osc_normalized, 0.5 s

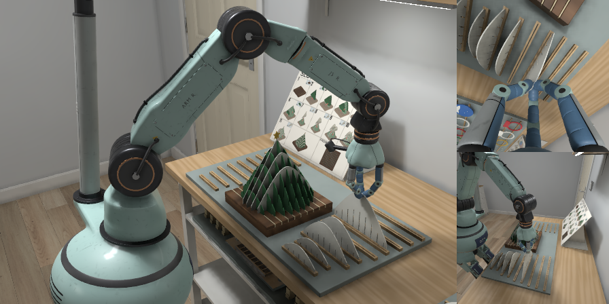R 497 -184 148, 0 0 -100, 100 -1 0, 0, tips 0 -8 147, 6 5 146, -6 5 146. Base. Camera -313 -957 797, 43 79 -43, 86 -50 -5

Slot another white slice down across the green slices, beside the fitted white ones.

[-0.112, 0.339, 0.506, 0.004, 0.016, -0.424, 1.00, 0.000, 0.000, 0.000, -0.008, 0.003, -0.008, 0.003, 0.007, -0.006, 0.000, 0.000, 0.000]
